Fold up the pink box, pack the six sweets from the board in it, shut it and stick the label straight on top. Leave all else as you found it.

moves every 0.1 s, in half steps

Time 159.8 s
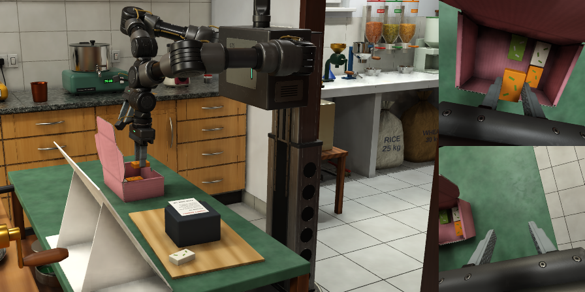C514 R406609752463591480453500588060e409518814 L430633687494600496452500588035e474539650

L502552499
L501576497
L497574497
L495558498
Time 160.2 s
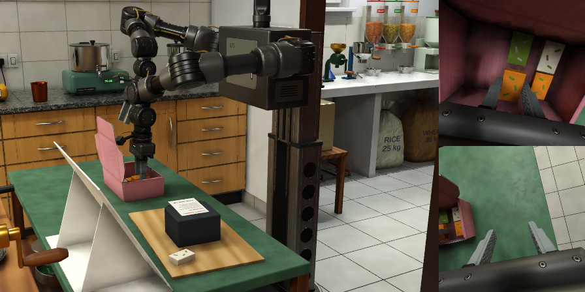C514 R406609752463591480453500588060e409518814 L430645687494600496452501588035e473548652

L495544498
L497528497501500502514
L497512499501500502509
L499502498
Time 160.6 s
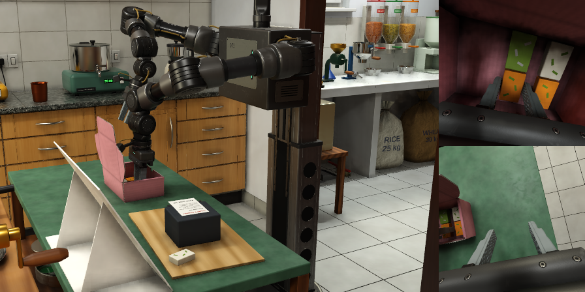C514 R406609752463591480453500588060e409518814 L429652686494600497452500588046e473553653

hold
hold
hold
hold
hold
